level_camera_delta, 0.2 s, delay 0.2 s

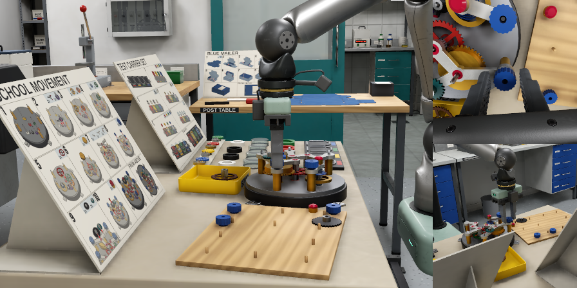R 110 246 1101, 0 100 0, -7 0 -100, 34. Base. Camera 337, 0 19 98, 100 2 0

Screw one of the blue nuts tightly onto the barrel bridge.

R500500500500550500466
